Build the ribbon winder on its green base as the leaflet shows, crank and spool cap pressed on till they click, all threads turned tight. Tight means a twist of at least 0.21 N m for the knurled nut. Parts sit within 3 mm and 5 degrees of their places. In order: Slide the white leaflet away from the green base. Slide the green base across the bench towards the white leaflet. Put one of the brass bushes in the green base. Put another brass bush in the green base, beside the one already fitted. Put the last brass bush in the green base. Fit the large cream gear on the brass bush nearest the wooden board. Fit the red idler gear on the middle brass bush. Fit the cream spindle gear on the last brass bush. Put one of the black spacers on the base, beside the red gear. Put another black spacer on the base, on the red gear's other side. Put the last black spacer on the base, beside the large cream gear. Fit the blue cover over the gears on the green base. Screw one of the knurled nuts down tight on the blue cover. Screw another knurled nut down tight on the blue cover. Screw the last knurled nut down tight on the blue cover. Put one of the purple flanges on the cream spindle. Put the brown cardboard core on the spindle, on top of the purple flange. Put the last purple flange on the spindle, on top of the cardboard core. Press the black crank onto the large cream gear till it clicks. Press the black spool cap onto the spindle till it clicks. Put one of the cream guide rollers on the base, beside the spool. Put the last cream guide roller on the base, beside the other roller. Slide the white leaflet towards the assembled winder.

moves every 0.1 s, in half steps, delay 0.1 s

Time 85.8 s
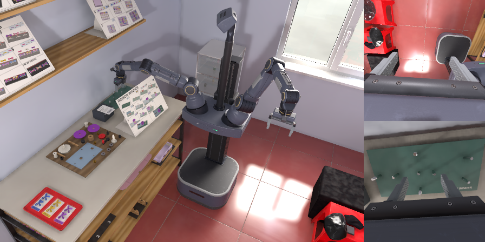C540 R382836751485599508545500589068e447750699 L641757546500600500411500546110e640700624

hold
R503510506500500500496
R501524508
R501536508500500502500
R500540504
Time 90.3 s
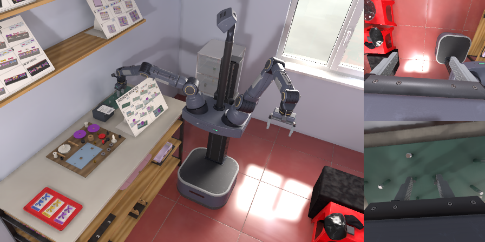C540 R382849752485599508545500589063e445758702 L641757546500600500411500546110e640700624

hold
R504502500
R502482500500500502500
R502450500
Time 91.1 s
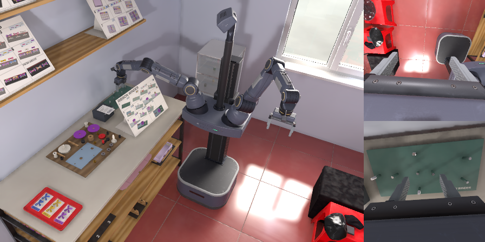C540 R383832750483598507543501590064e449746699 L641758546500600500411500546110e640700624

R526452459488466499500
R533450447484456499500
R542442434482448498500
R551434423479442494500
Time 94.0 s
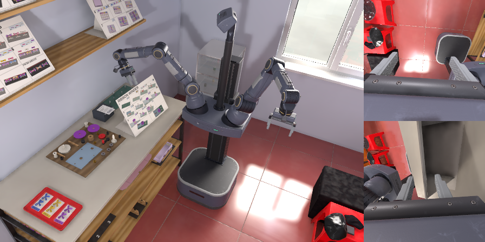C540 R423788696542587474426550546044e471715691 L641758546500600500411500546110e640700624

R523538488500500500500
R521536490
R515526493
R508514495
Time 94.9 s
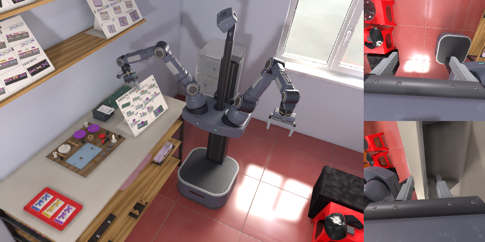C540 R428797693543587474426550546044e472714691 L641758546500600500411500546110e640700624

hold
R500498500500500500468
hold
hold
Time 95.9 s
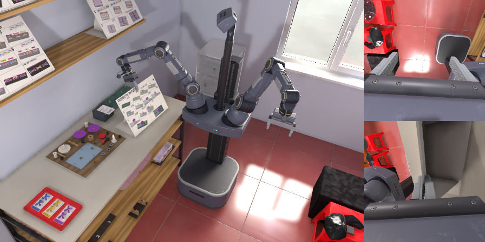C540 R428795693542587474426549546003e473713691 L641758546500600500411500546110e640700624

R533486509
R543492510
R549494514
R551496513498500498500
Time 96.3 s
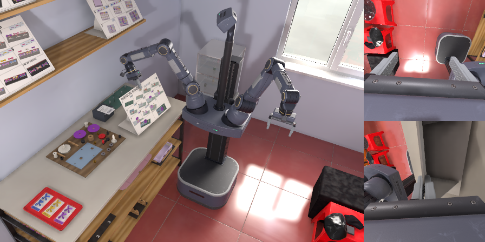C540 R438794695542587474426549546003e480709693 L641758546500600500411500546110e640700624

R553496513
R551498513
R549498514
R549496514
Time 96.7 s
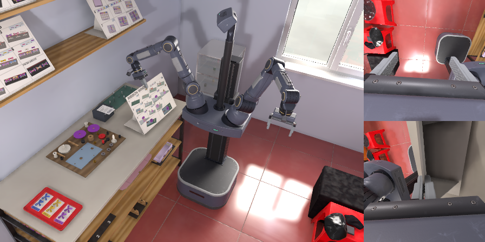C540 R448794698542587474426550546003e488704695 L641758546500600500411500546110e640700624

R549496514
R547498512
R541498510
R529504507
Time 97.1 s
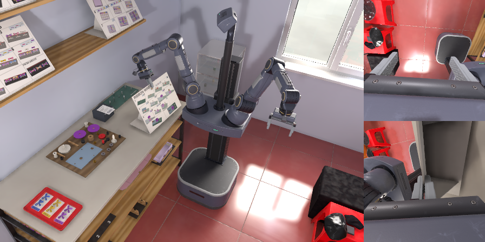C540 R456794700542587474426550546003e495701697 L641758546500600500411500546110e640700624

R516510505
R508516503
R502516502
R500510500
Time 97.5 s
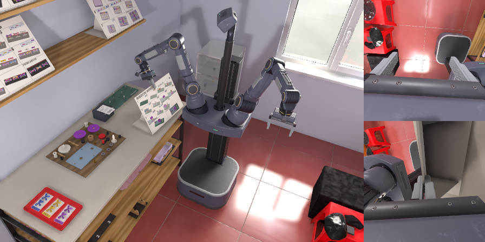C540 R459797700543587474426550546003e495702697 L641758546500600500411500546110e640700624

hold
hold
hold
R500498502
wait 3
R500500500500500500540
R500500500500500500540
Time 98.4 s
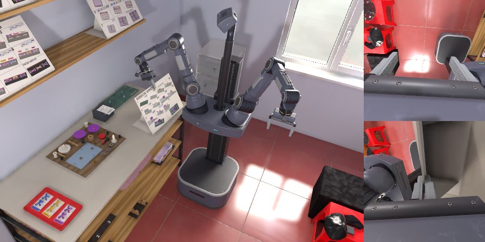C540 R458797700543587474426550546003e495702697 L641758546500600500411500546110e640700624

R500500500500500500540
R502500500500500500531
hold
hold
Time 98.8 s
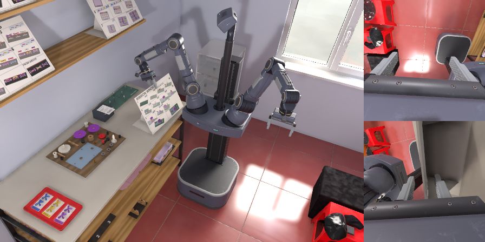C540 R459797700543587474426550546044e495702697 L641758546500600500411500546110e640700624

R496492504
R489474509
R479456514
R474442518
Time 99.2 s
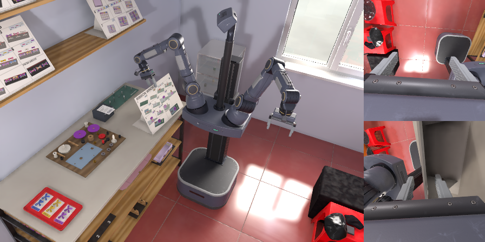C540 R455791702542587474426550546044e495701697 L641758546500600500411500546110e640700624

R472440519500500502482
R473450516502500504500
R470472519503502506500
R452508526505502510500
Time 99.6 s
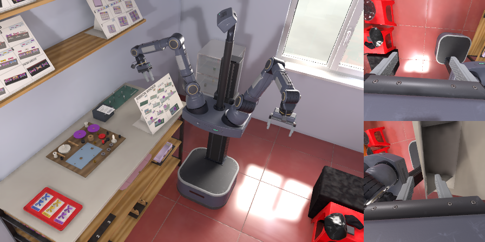C540 R450782705540588475425547547044e495702697 L641758546500600500411500546110e640700624

R435538534509502513500
R423552539509502513500
R418556546509502513500
R414558546509502513500
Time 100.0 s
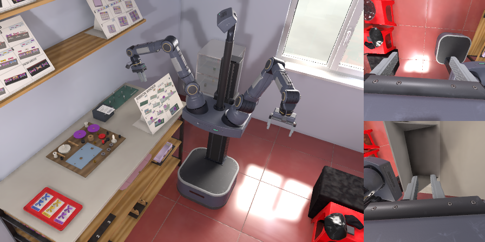C540 R434792713532592479422538550026e481708695 L641758546500600500411500546110e640700624

R414558546509504515500
R414558546509504515500
R418554546509502515500
R416556546510502517500
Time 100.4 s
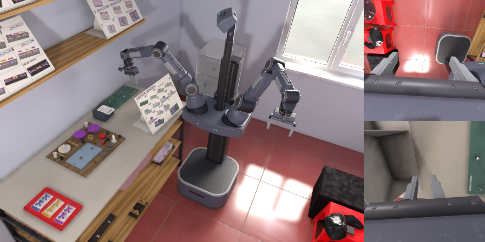C540 R414805724521597486420526554026e467720696 L641758546500600500411500546110e640700624

R416558550510504517500
R421560555510504517500
R429560561509502515500
R438560566509502513500
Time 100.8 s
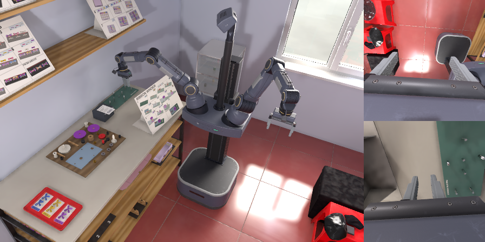C540 R399817734512599491419515557026e456734701 L641757546500600500411500546110e640700624

R446560571509502511500
R455560576507502513500
R461556576507502513500
R468550567507502511500
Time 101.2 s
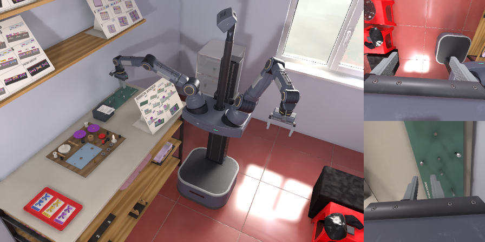C540 R389830750504600497419505559026e450751710 L641757546500600500411500546110e640700624

R475542551507502509500
R485534532
R493524515
hold
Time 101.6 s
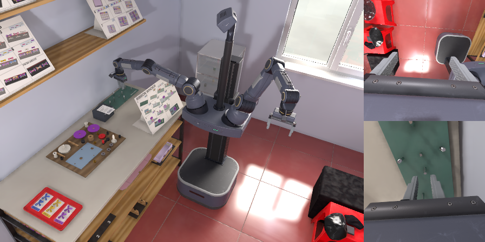C540 R385838757501600500420501559026e448761715 L641757546500600500411500546110e640700624

hold
hold
R502498500
R502504500
R502518500
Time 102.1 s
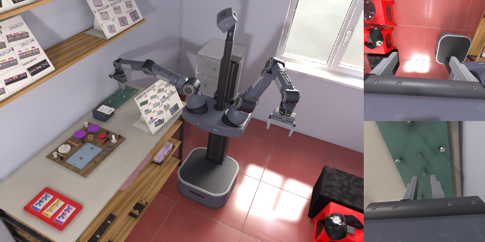C540 R385838757500600500420500559026e448761715 L641757546500600500411500546110e640700624

R502534500500500502500
R502544502
R502546500
R500542500
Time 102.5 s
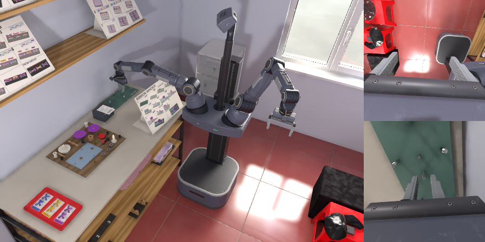C540 R385846757500600500420500559026e448766716 L641757546500600500411500546110e640700624

R502534500
R502516502
hold
hold
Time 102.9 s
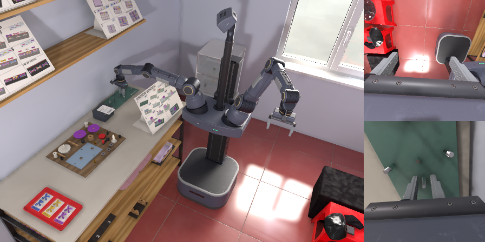C540 R385852757500600500420500559026e447769716 L641757546500600500411500546110e640700624

R502496500500500500474
hold
hold
hold
hold
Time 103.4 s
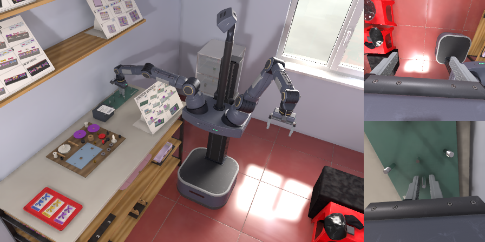C540 R385852757500600500420500559008e447769716 L641757546500600500411500546110e640700624

hold
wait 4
R509498493
R521498486
R536498475
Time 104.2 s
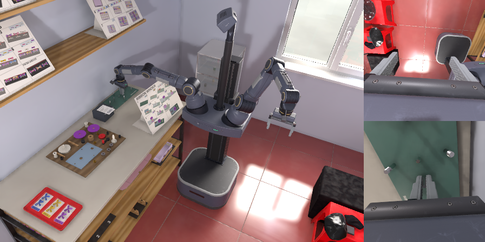C540 R385852757500600500420500560008e447766715 L640757547500600500411500546110e640700624

R547498466
R550498459
R550498459e504444461
R552498459e507448465
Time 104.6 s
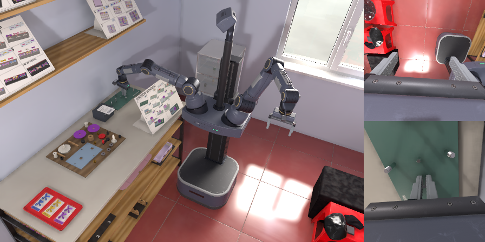C540 R392852752499600500420500560008e448755709 L640757547500600500411500546110e640700624

R551498461
R551498461
R551498463
R549498463
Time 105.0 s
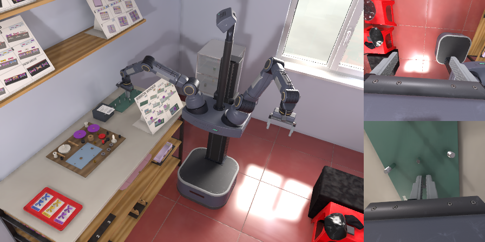C540 R400852746499600500420499560007e450746705 L641757546500600500411500546110e640701624

R554498459
R551496461
R551496461
R551496461
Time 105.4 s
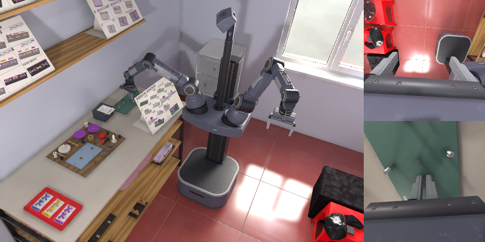C540 R408852740499600500420499560008e453739702 L640757546500600500411500546110e640701624

R549496461
R543496468
R536496473
R525496484
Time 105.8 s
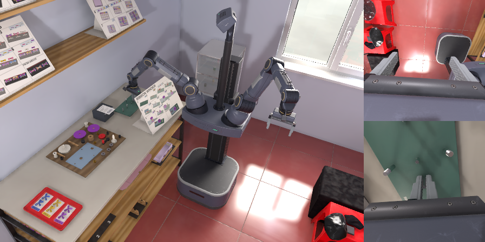C540 R415852735500600500420500560008e455734700 L640757546500600500411500546110e640701624

hold
R511496493
hold
R512496495500500500516
R506496497
R502492500
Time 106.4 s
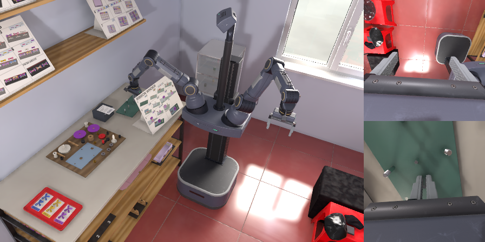C540 R416852734500600500420500560008e455734700 L640757546500600500411500546110e640701624

R500474502
R500450502
R500438498
R499434492500504500508
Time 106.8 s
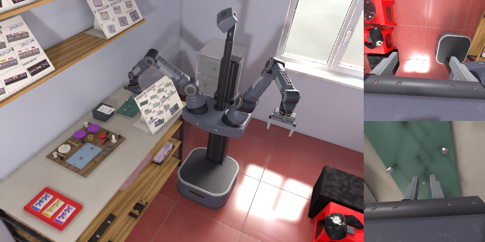C540 R416845734500600500420500560024e459729699 L641758546500600500411500546110e640700624

R495442484500526500500
R490452475500552500500
R485460467500566500500
R483460465500566500500e504488459
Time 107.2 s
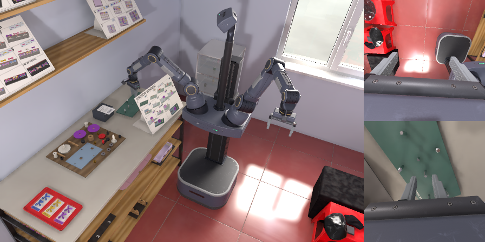C540 R414833729500600500442500582032e462724693 L641758546500600500411500546110e640700624

R483462465498562500500
R487470471498554500500
R493482485500532500500
R497492494500512500500
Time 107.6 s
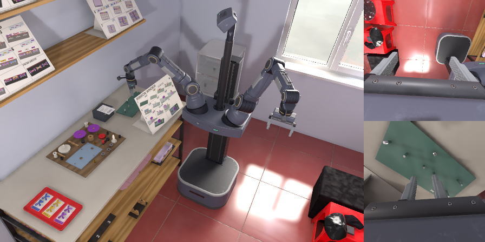C540 R411827723499600500475500597032e463722687 L641758546500600500411500546110e640700624

hold
R502500502
hold
hold
B503500500
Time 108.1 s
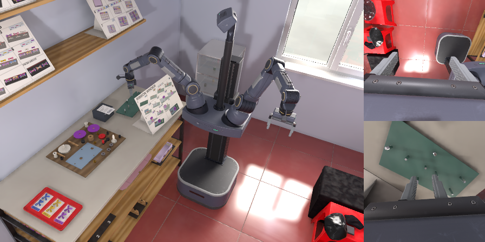C540 R410827723499600500477500597032e463722687 L641758546500600500411500546110e640700624

B511500500
B523499500
B535498501
B545498501
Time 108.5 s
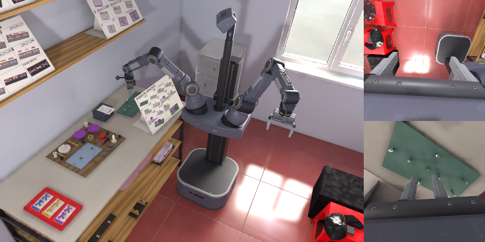C540 R408827718499600499477500597032e459722680 L638757541500600500411500546110e636700617

B554498501
B560497501
B564497502
B567497502
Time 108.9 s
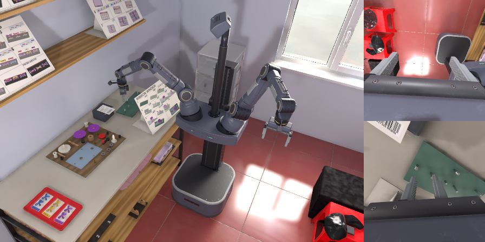C540 R396827696499600500476500597032e447722658 L627758521500600500411500545110e624700596

B567497501
B561497501
B557497501
B550498501
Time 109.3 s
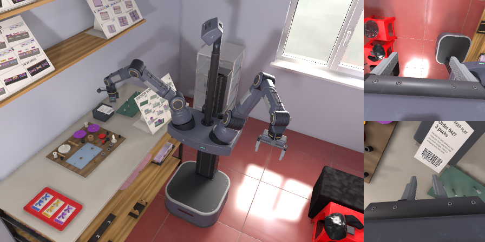C540 R382827672500600500476500597032e433722634 L613758497500600500411500545110e611700573

B540498501
B528499501
B516499501
hold
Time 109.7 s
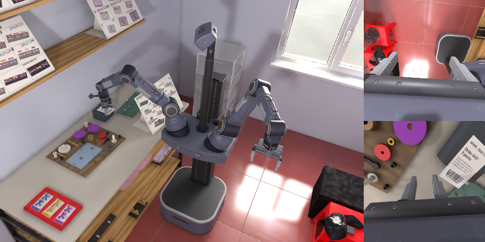C540 R374827658500600500476500597032e427722623 L606758484500600501411500545110e605700562

hold
hold
hold
hold
